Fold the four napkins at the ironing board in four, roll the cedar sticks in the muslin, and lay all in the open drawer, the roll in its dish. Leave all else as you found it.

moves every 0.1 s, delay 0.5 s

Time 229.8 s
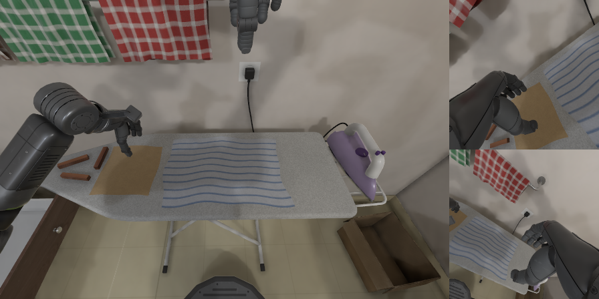C549 R508520318500600500499500600062t515509624i521586625m504585625r488586622l472588609e585489284 L436602350500600500501500400062t515492625i521414626m504414625r488414622l473412609e388594277 E500549

R515537510 L506506507
R515537510 L506507507
R515537510 L506507507
R515538510 L506507507
R515537511 L507506507
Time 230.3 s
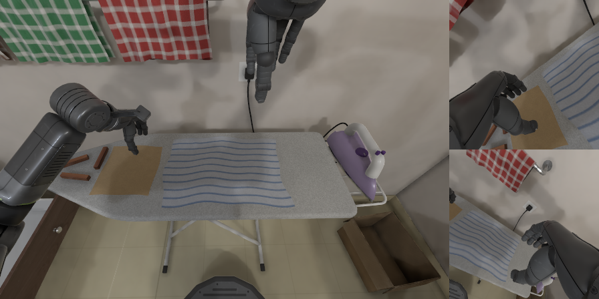C549 R515539323500600500499500600062t515509624i521586625m504585625r488586622l472588609e594498289 L439605354500600500500500400062t515492625i521414626m504414625r488414622l473412609e391595280 E500549

R516537511e513517502 L507507507
R517538512 L507507508
R517538513 L508508508
R517537514 L509508509
R517537515 L508509509
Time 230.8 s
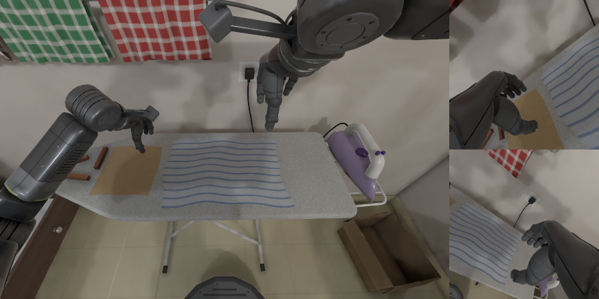C549 R522558329500600500499500600062t515509624i521586625m504585625r488586622l472588609e601508293 L442608358500600500500500400062t515492625i521414626m504414625r488414622l473412609e394597282 E500549

R517537515 L508509509
R516536516e510517500 L508509509
R515535517 L508510510
R514535518 L508510510
R512534519 L507510510
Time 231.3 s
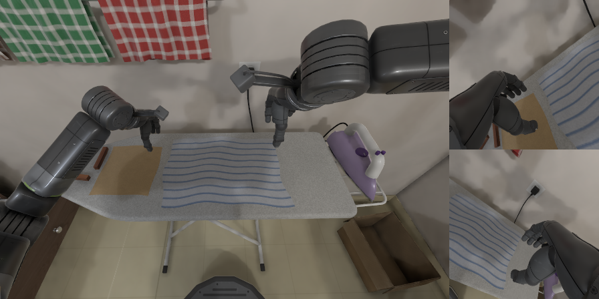C549 R530577336500600500499500600062t515509624i521586625m504585625r488586622l472588609e607519295 L445611363499600500500500400062t515492625i521414626m504414625r488414622l473412609e398598285 E500549

R511533520 L506511510
R509532521 L505511511
R508531521e498514506 L505511511
R506529523e494511508 L505511511
R505528524e494511508 L504512512
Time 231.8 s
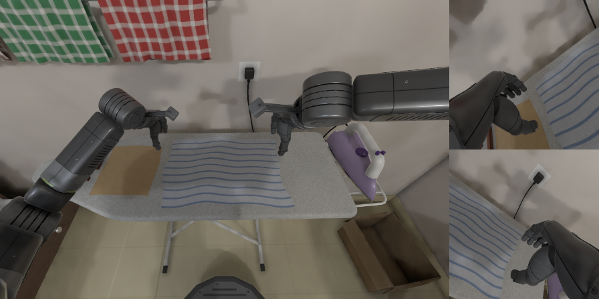C549 R537595344500600500499500600062t515509624i521586625m504585625r488586622l472588609e612530296 L449616368499600500500500400062t515492625i521414626m504414625r488414622l473412609e402599288 E500549

R505528527e491512510 L504513513
R504527529 L504513513
R504526530 L504513513
R504526531 L504514513
R504524533 L503515514
